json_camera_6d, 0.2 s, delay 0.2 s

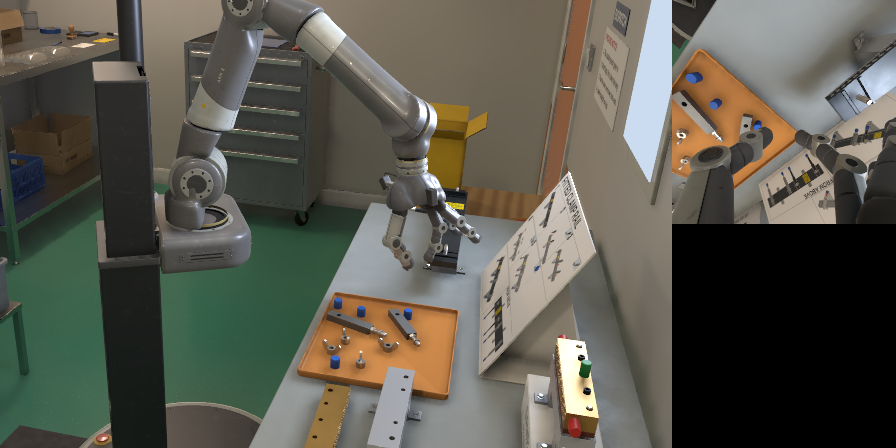R 166 63 1477, 10 94 33, 85 -25 46, 29, tips 0 -27 176, 30 125 156, 0 25 178, -30 124 157. Base. Camera 730, 5 -92 -38
{"arm": {"position": [0.166, 0.063, 1.477], "rotation": [-0.514, -0.233, 0.826, 0.852, -0.251, 0.459], "gripper": 0.029, "thumb": [0.000, -0.027, 0.176], "index": [0.030, 0.125, 0.156], "middle": [0.000, 0.025, 0.178], "ring": [-0.030, 0.124, 0.157]}, "base": [0.000, 0.000, 0.000]}

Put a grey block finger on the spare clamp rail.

{"arm": {"position": [0.143, 0.113, 1.406], "rotation": [-0.338, -0.366, 0.867, 0.940, -0.089, 0.329], "gripper": 0.029, "thumb": [0.000, -0.027, 0.175], "index": [0.030, 0.125, 0.157], "middle": [0.000, 0.025, 0.178], "ring": [-0.030, 0.124, 0.158]}, "base": [0.000, 0.000, 0.000]}
